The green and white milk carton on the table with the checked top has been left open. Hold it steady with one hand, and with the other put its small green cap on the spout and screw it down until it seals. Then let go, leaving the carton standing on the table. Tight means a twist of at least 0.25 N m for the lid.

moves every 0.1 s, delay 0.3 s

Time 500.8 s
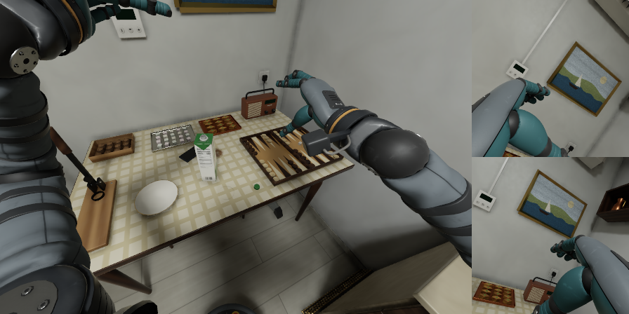C543 R525546339462565566504430571096t515488623i521606624m504606625r487607622l472604602e593564256 L460494344564508577570536438096t515512623i521394624m504394625r487393622l472396602e407554297

R499522494479511514500e498490505
R501521493481511512500e498491504
R502518493484511510500e496492505
R503515493486511508500e497493504
R503513493488510506500e497494504
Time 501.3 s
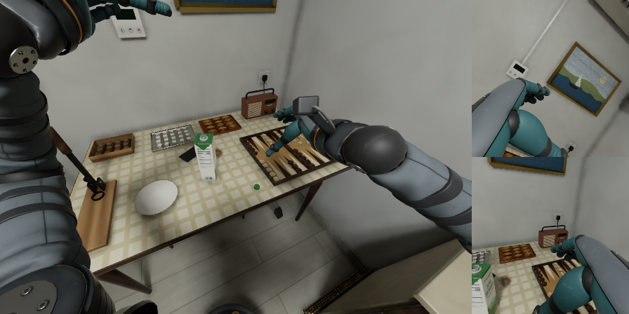C543 R524560335450575544536471589096t515488623i521606624m504606625r487607622l472604602e592558259 L460494344564508577570536438096t515512623i521394624m504394625r487393622l472396602e408554297

R503511494490509505500e498495503
R503509495492507504500e500495501
R503507495494506503500
R503504496496504502500
R501502497498502501500
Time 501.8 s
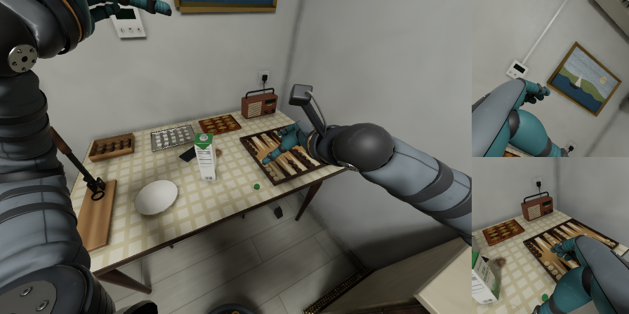C543 R525567332448577537554496584096t515488623i521606624m504606625r487607622l472604602e591555260 L460494344564508577570536438096t515512623i521394624m504394625r487393622l472396602e408553297

hold
hold
hold
hold
hold
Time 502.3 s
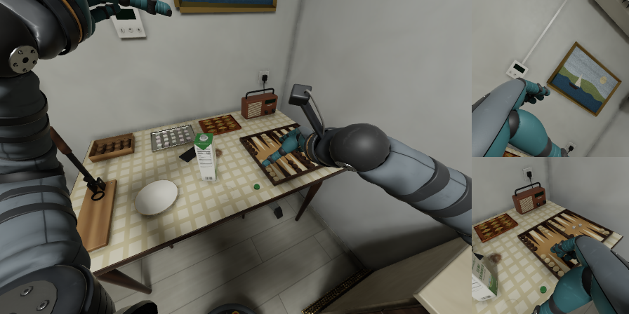C543 R525569332448578536558501582096t515488623i521606624m504606625r487607622l472604602e590555261 L460494344564508577570536438096t515512623i521394624m504394625r487393622l472396602e408554297

R501499497
hold
hold
hold
Rm500499500
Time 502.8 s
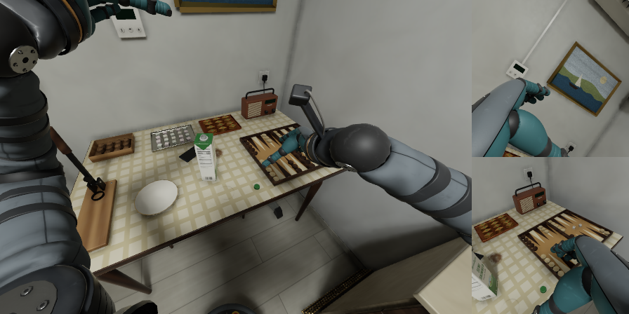C543 R525569331448578536557500582096t515488623i521606624m504606625r487607622l472604602e590555260 L460494344564508577570536438096t515512623i521394624m504394625r487393622l472396602e407554297

Ri498500500m500488501r500494501l500499501
Ri496500500m500457488r500467498l502482507
Ri495500500m501442464r502439474l505451500
Rm502458455r502446453l507438474
Ri498500500m502482466r504471452l505458454
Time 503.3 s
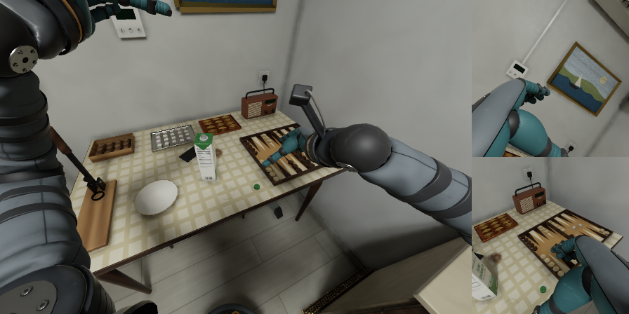C543 R525569331448578536557500582093t515488623i519606624m504587624r487595623l472599605e590555260 L460494344564508577570536438096t515512623i521394624m504394625r487393622l472396602e407554297

Rm501496486r502493474l503486460
Rm500498493r500499492l500500481
Rr500500495l501501494
R500505500t500505501i500495501m500500497r500501496 L501505500500501500500t500496501i500505501m500505500r500505500l500503502
R500516504t500510502i500490502 L500518503499503500500
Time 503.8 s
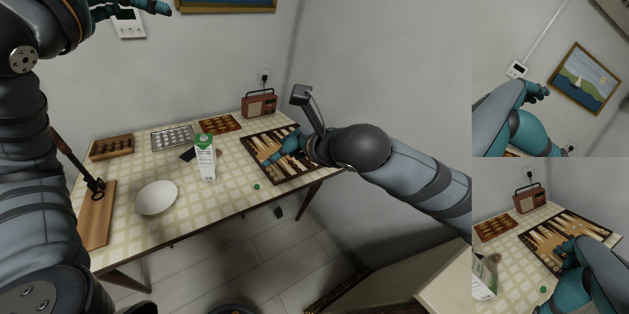C543 R525569331448578536557500582072t515488623i515605624m506544577r490539570l478539562e590555260 L460494344564508577570536438096t515512623i521394624m504394625r487393622l472396602e407554297

R499524507t500512501i500488501 L500527506498504500500t500496501m500505500r500505500l500503502
R499525507t500513500i500487500e498511501 L500526506498505501500t500494501i500502500m500500501r500502500e491521485
R499523506t500510500i500489500 L500524505498505501500t500499500i500501500m500501500e503531498
R500522506t500511500i500488500 L499525506497504500500e511536504
R500526508t500512500i500488500 L498529508497505501500i500499500e516542503
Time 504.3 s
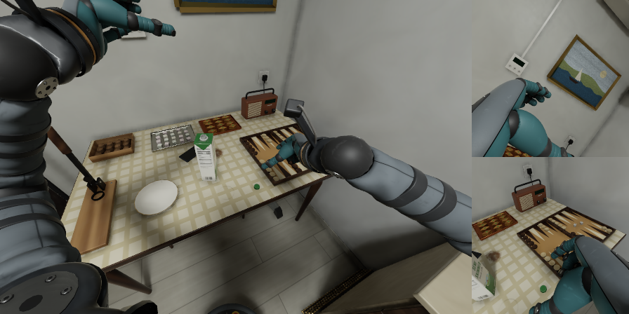C543 R525578334448578536557500582051t515501625i515591625m506544574r490540567l479539560e590559261 L460504347568510573566535434092t515506624i521400625m504399626r488399622l472399604e402560290

R499535511t500511500i500495500 L495539511496507501500
R498543513t500503500i500496500 L491548514495508501500
R498546514t500502500 L489550515495508501500
R498546514t500499500i500499500e488521502 L488549514495508501500
R499546514t500506499i500494499m500500499r500500498l500500499e486520503 L487549514495509501500
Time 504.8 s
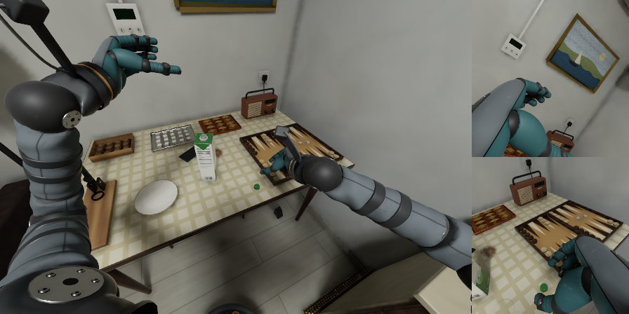C543 R524596341448578536557501582029t515516625i515578626m506544574r490540567l479539560e587569261 L458524352576515563557531424092t515507624i521400625m504400625r488399622l472399604e409585287

R498545515t500501500i500499500m500499500r500500499e484521503 L486549515495509501500
R497546515t500506499i500494499m500500499e481521504 L485548516495510501500
R497541513501501499500t500499500i500502500m500500501e481518504 L485547516495510501500
R498531509 L485548516495510501500
R499519506 L486548516495511501500
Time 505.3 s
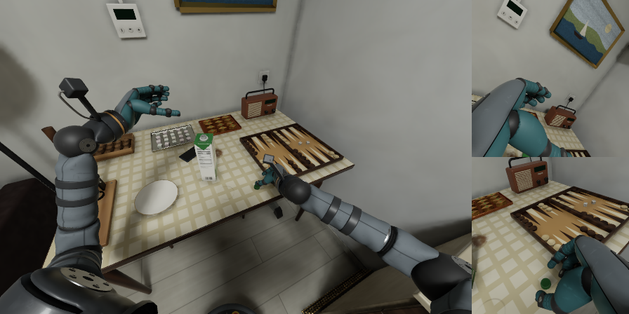C543 R523622350448578536557501582024t515519624i516573625m506543574r490540566l479539559e579581262 L451552361586521547542523412092t515507624i521400625m504400625r488399622l472399604e413599274

R500508502 L488548516494511501500
L490548516493512502500
L493548516493513502500
L498548516493513502500
L505545514493513502500
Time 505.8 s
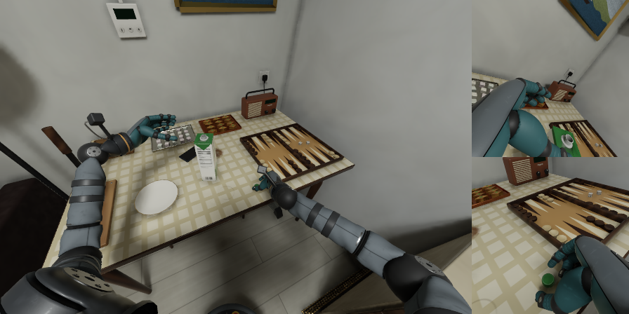C543 R522631353449578536558499582026t515518624i516575625m506543575r490540566l479539559e575585263 L444579370593527525522513403092t515507624i521400625m504400625r488399622l472399604e414599275

L511541512493513502500
L514531507495509501500
L514520503497505501500
L509511500
hold
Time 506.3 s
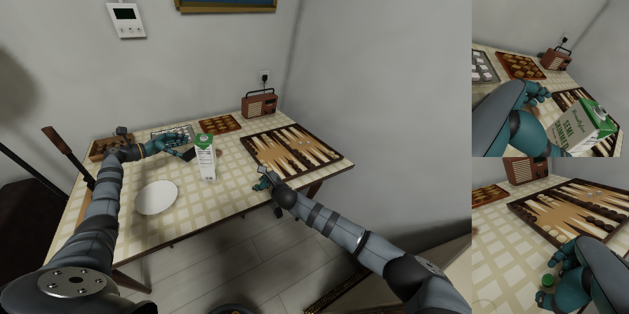C543 R522631353449578537558499582026t515518624i516575625m506543575r490540566l479539559e575585262 L447602377595530498498501400092t515507624i521400625m504400625r488399622l472399604e420593290

hold
hold
hold
hold
L501498497
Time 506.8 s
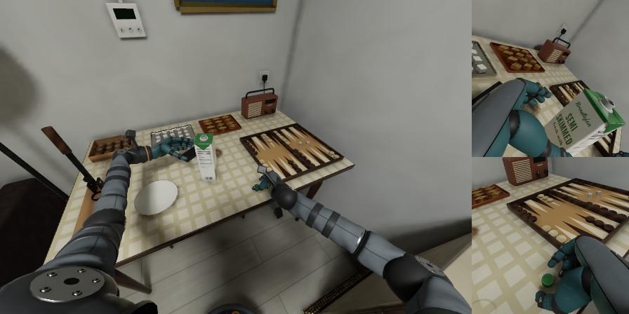C543 R522631353449578537558499582026t515518624i516575625m506543575r490540566l479539559e575585263 L449605377595531496496500400092t515507624i521400625m504400625r488399622l472399604e422593291

hold
hold
L501499498
hold
hold
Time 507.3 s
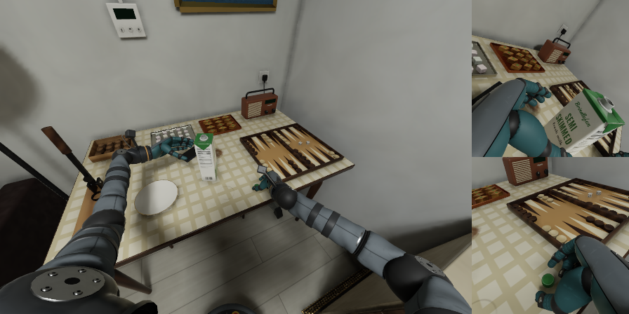C543 R522631353449578537558499582026t515518624i516575625m506543575r490540566l479539559e575585263 L449605377595531496496500400092t515507624i521400625m504400625r488399622l472399604e421593291

R502507505 L508499496
R504516511 L515499495
R503521509 L521501496
R502522505t500503500i500498500 L526502497500499500500
R501517502t500505500i500496500 L528501497
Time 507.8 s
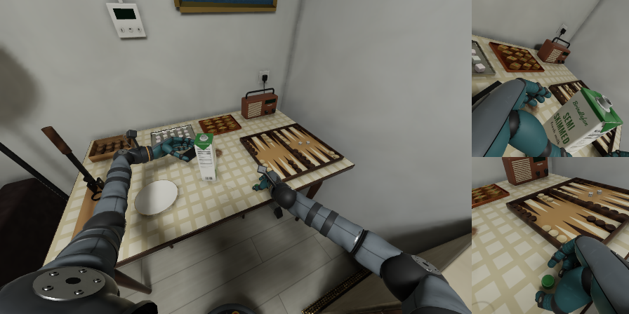C543 R523635355449578536558500582026t515518624i516575625m506543575r490540566l479539559e572586264 L452605376595531496496500400092t515507624i521400625m504400625r488399622l472399604e422595289

R501510500 L526501497t500496500i500503500m500503500r500503500l500502501
Rt500504500i500496500 L519500497t500494500i500505500m500505500r500505500l500504502
R501502498500500500500t499504500i499497500 L512501498i500505500m500505500r500505500
Ri499497500 L506500499t500495500i500505500m500505500r500505500l500503501
Rt499504500i500496500 Lt500494500i500505500m500505500r500505500l501503501
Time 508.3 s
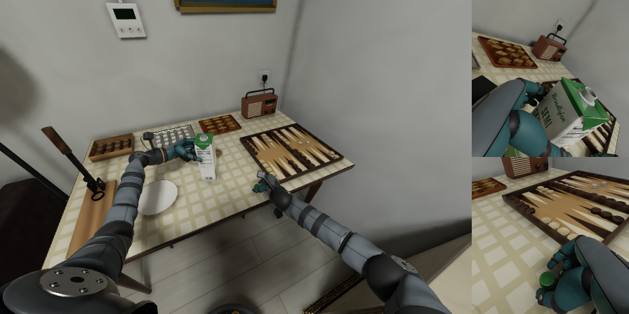C543 R523642358449578537558500582020t516522624i516571625m506543575r490540566l479539559e568589264 L465606375595531497497500400085t515503624i521403625m504402625r488402622l472401605e426600287

Rt499504500i500496500 L501499499t500494500i500505500m500505500r500505500
R501501498t499505500i500496500 Lt500495500i500505500m500505500r500505500l500504502
Rt498505500i500496500 Lt500495500i500505500m500505500r500505500l500509502
Rt498505500i500495500 Lt500495500i500501500m500505500r500505500l500510502
Rt498504499i500496499m500500499 Lt500495500i500499500m500499500r500505500
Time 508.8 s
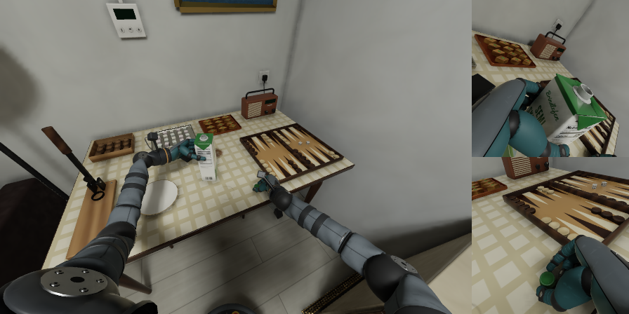C543 R523642358449578537557499582014t517526625i515567625m506543575r490540566l479539559e568589264 L467607376595531497497500400069t515495624i521411625m504410625r488410622l472406607e427601287

Rt499509497i501492497m500500497r500500498l500500498 Lt500497500i500502500m500501500r500501500l500501500
R501499498t500515495i502487496r500500497 Lt500492500i500506500m500503500r500501500
R501488498500498500500m500500497l501500497e506490504 Lt500486499i500509500m500505499r500502500
R501474499500494500500t500512497i501489497m500500497r500500497
R500463499500489500500t500507498i500493498m500500497r500500497l501501498 Lt500485499i500509500m500506499r500503500l500502500
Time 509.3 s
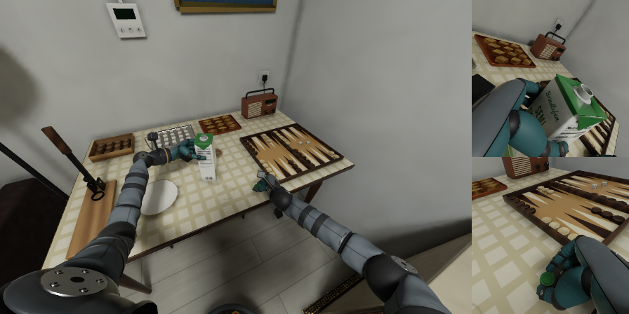C543 R523642357449578536557500582011t517529624i516565625m506544572r490540564l479539558e568589264 L467606376595531497497500400065t516492624i521412625m504412625r488412622l472415609e427601287

R499458498500484500500t500505499i500494499m500500497l500500498
R497455498500482500500m500500497r500500497l500500498 Lm500506500
R495455498500482500500t500507498i501493498m500500497r499501498l500500498e510457510
R493455497500482500500t500506499i501494499m500500497e506460508
R493456496500483500500i501494498m500501498l500501499 L500498498
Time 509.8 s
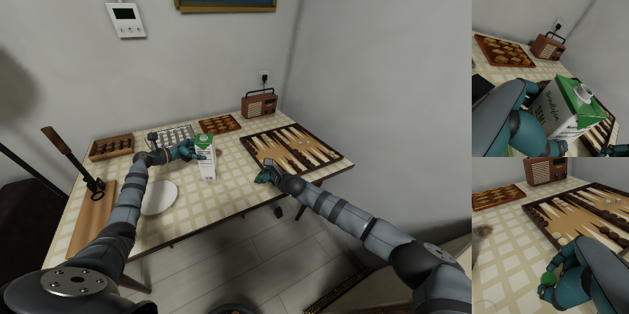C543 R522623357442578524538500593011t516529624i515566625m506544568r491540560l479540554e577574266 L467606375595531497497500400062t515490624i521413625m504413625r488413622l473417609e426601286

R491457494500482500500i501494499r500501499 L500495498501500500500
R489457493500482501500 L500492498503500500500
R486457492500481501500r500501499 L503491496504500500500
R485458491500481500500 L506492492504500499500
R482459490500482500500 L510493488t505485499
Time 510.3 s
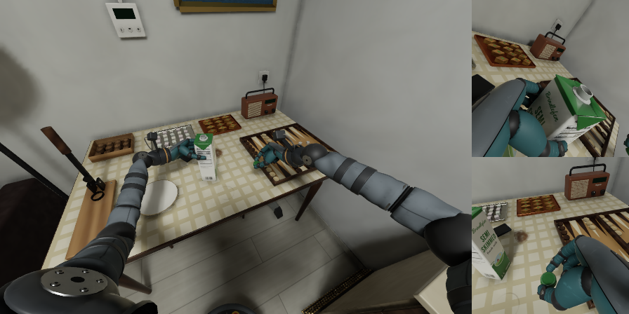C543 R517599355437578504505500600012t516528624i515566625m506545565r490541558l479541553e579559269 L467606375595531498497501400062t514490624i521414625m504413625r487413622l472417609e426601286

R480461489500482500500 L515495484
R477465487500482500500 L519496480500500500500t508485499i500508500r500503500l500501500
R474470486500483501500 L521495478
R477480487500486501500 L523495476
R482491489500491500500 L525497474
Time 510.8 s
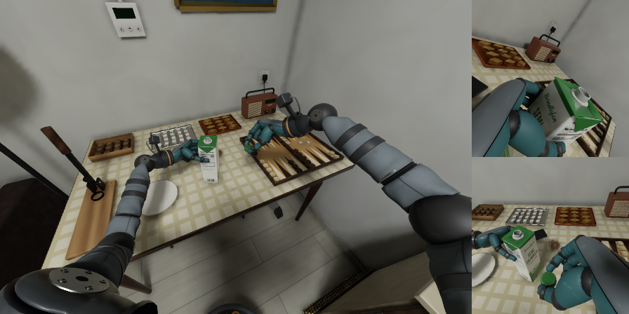C543 R507577349440578481470500595012t516529624i515566626m506545565r490542558l479541553e570553274 L473604368595531499497504400062t512490624i520414625m504413625r487413622l472417609e426605279

R491497493500496500500 L526499473
L526500473
R501500498 L526502474
L524502475t506485499r500503500l498504501
L521501478
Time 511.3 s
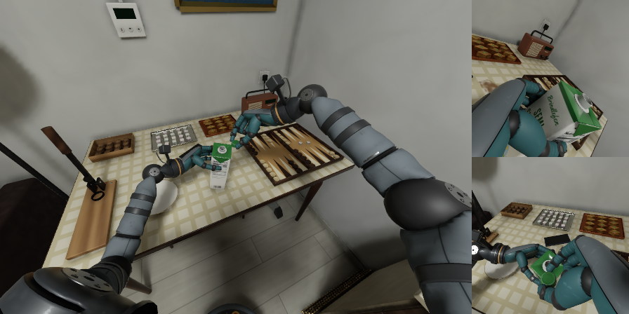C543 R499572346443577472456500590012t516529624i515566626m506545565r490542558l479541553e564550278 L486603356595531500498506400062t514491624i521414626m504413626r487412621l473415609e427611268

L517501482
L512502487
Rt502506498 L508504491
L505506495
L502507497
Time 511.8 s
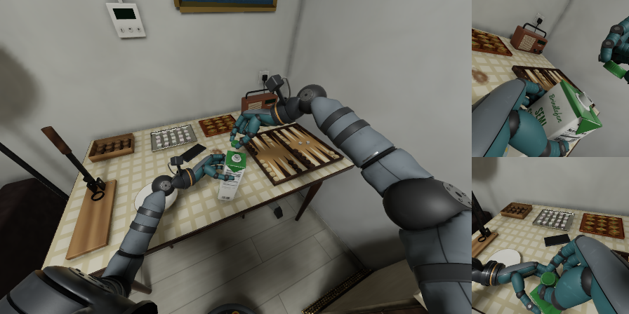C543 R499572346443577472456500590012t516529624i515566626m506545565r490542558l479541553e563550278 L495603346595531499497506400062t517491624i521414626m504414626r487413621l473416609e429613262

L501507498t501484499
Rt499505499
Lt498485499
hold
Lt496485498
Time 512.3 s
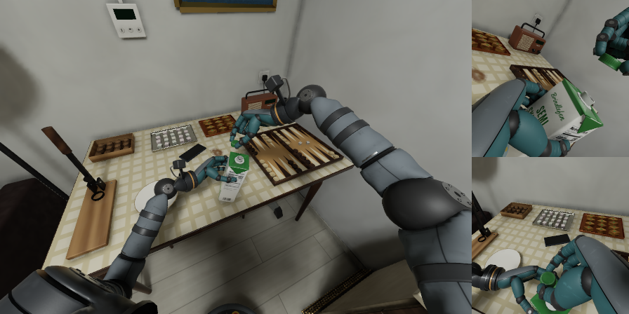C543 R498572346443577473456500590011t517529624i515566626m506545565r490542558l479541553e563550278 L496604346595530499497506400062t519491625i522414626m504414626r487413621l473416609e430614261

L499505498498500500500
L498506499498500499500
L497506499498500498500
L497506499498500498500t495485499r501502500
hold
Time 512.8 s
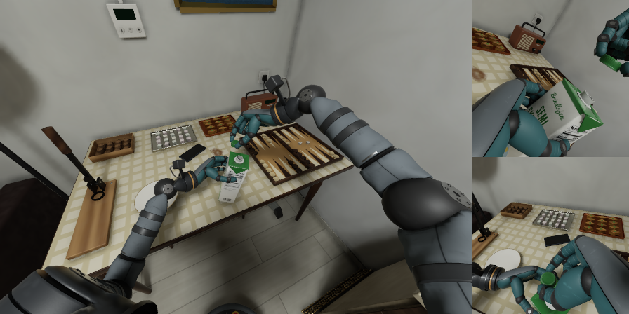C543 R498572346443577473456500590012t517528624i515566626m506545565r490542558l479541553e563550278 L496604346596529499497506400062t519491624i521414626m504414626r487413621l473416609e430614261

hold
Lt494485499l500503501
hold
R501501498
R503510497501500500500 Lt493485498l499502500
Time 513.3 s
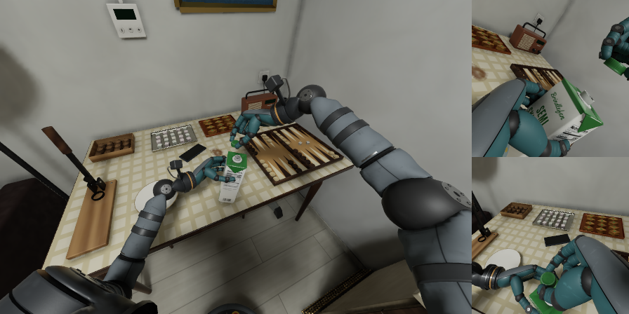C543 R499572346443577473456500590012t517528624i515566626m506545565r490542558l479541553e563550278 L495604346596526499498505400062t518491624i521414626m504414626r488414621l473416609e430614261

R505520497e507509498
R505524497501500501500
R503522498501500501500
R501516498 Ll500504501
R500510498
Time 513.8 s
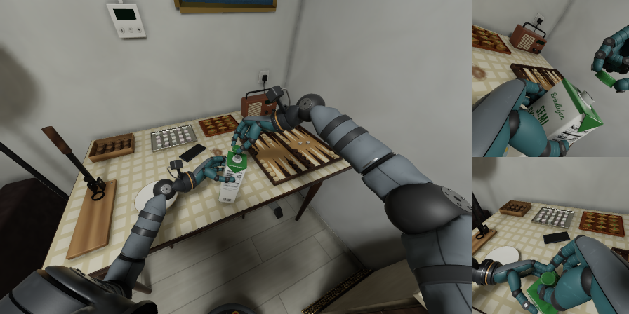C543 R500579346443577473456499590012t517528624i515566626m506545565r490542558l479541553e566554277 L495604346596526499498505400062t517491624i521414626m504414625r488414621l473415609e430614261

R500506498
R501504499500501500500 Ll500502500
R502503498500508499500t500506499i501493498
R502502497500515499500t500508499i501492498r500501499
R501501496500520500500t500510498i501491497m500500499l500501499e523487489 Ll499504501
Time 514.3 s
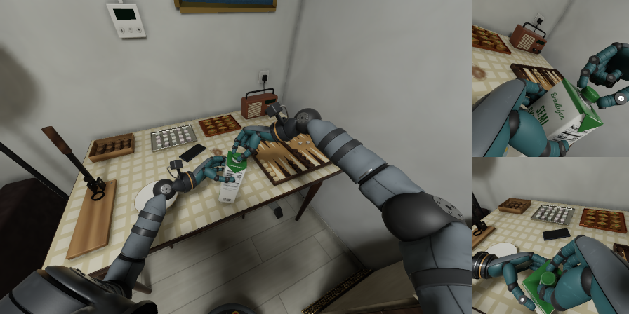C543 R500585346442577474457498590012t517528624i515565625m506545565r490542558l479541553e566558277 L495604346596526499498505400062t517491624i521414626m504414625r488414621l473416609e430614261

R501499497500524500500t500508498i501493498e520476490 L500505498e501499500
R501500496500524500500t500506499i500496499 Le500501501
R501500496500523500500e507478494
R501500496500523500500t501506499m500500501r500500501l500500501e501493499
R500500496499526501500e499503501
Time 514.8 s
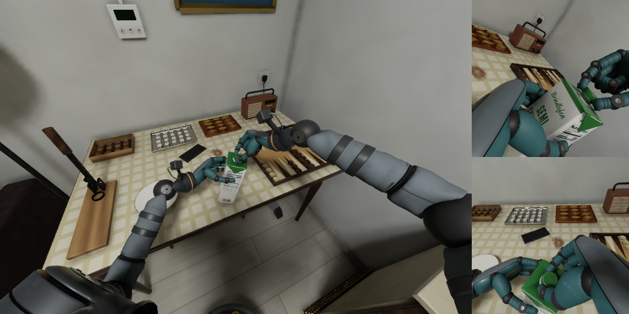C543 R500586346438578497493498600011t516528624i516564625m506545564r490543557l478542552e576549272 L495604346596526499498504400062t516491624i521414626m504414625r488414621l473416609e430614261

R500500497500530501500
R499500497500532500500i501493498 Lt494484499r500502500l500502500
R499499497500532500500
R499499496501532501500t500506499i501491498r500500499l501500499
R499499496501532500500t500504499i501494499e463496514
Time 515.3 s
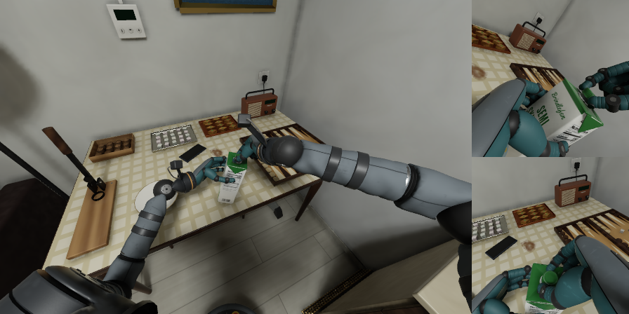C543 R500586345444578528543499590010t517530624i515566625m506545565r490542558l478542553e573548274 L495605346596526499497504400062t516491624i521414626m504414625r488414621l473416609e430614261

R499499497500532500500t500503499l501500500e460503513 Li499506499m500503499l499504501
R499499497500532500500t500504499i501493498
R499500497500532500500t500502499i500494498
R499500497500532500500t500503499i500494498m500500499 Lt496483498i500505500l498503501
R499499496500524500500t501504499i501493498l500500499
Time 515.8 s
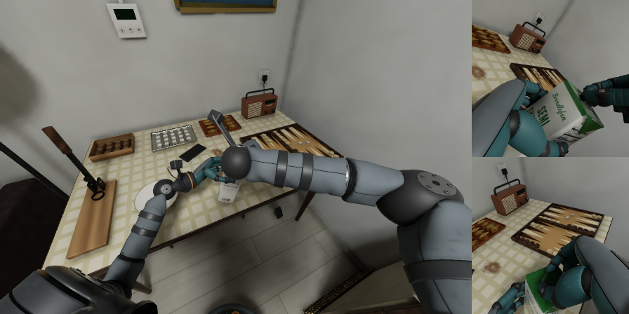C543 R500586346470578555587498550007t517532624i516564625m506545565r490542557l479542552e554549281 L495604346596526499497504400062t515492624i521416625m504415625r488415621l473416609e430614261

Rt501505499i501492498r499501499 Li500504500l498502500
R502500497499502500500t500506498i501491497 Lm500501500
Rt500506498i501491497m500501499 Lt497482499i499503500r500501500
Rt500506498i501491497 Ll499504501
Rt500502500i501496499m500500499 Lt498482499m500502500l499505501
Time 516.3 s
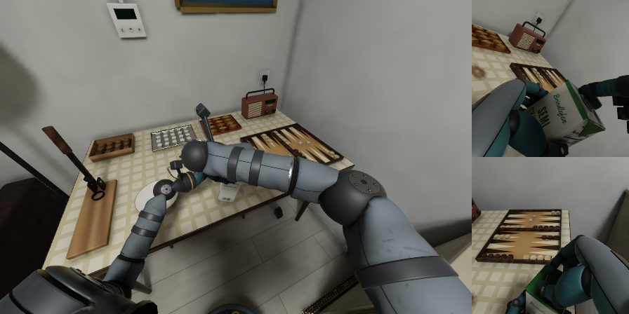C543 R500586345490577562598498518003t517534623i516561624m506544564r490543556l478542551e540550282 L495604345596526498497505400063t514494624i521417625m505415625r488415621l473415609e430614261

Rt500499500i500501500m500499501
Rt500498500i500502500 Ll499504501
Rt500498500i500502500
Rt500497500i500502500 Lt499482499
Rt500496500i500503500
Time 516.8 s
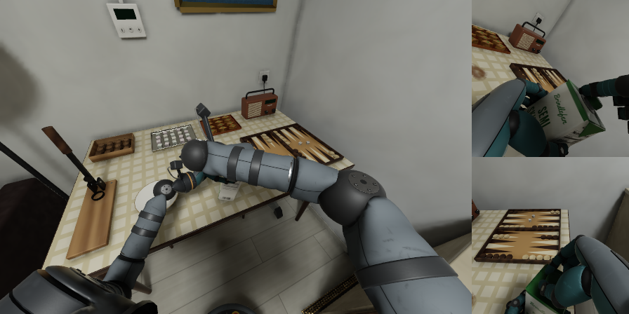C543 R500586345490578562598499518004t518534623i516562624m507544563r489543556l478542551e539550282 L495604346596526499497505400063t514493624i521416625m505415625r488414621l473414609e430614261

Rt498490501i499509500m500499504r500500503l500499503
Rt498490501i499510500m500500506r500498506
Ri499508501m500500506r500499503l501497504 Li500505500
Rt498495501i499502501m500500506r500498505l501498503 Lm500504500
R500496499t498495501l501499503
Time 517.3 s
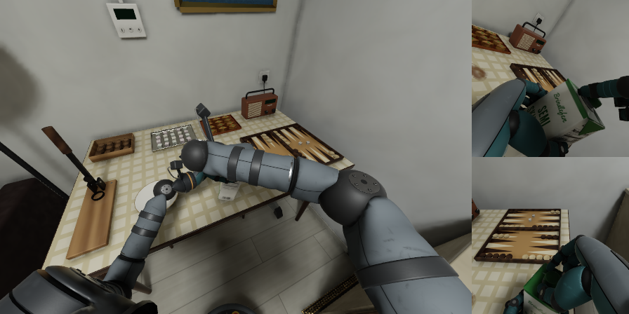C543 R500586345490578562598498518017t517525624i515572625m507543567r490542559l478541554e540550282 L495604346596526499498505400062t515492624i521415625m505414625r488413622l473414609e430614261

R500489499i500498500m500500503
R501489498t499498500r500500502l500500502
R501494498t500501500r500500502
Rl500500502
hold
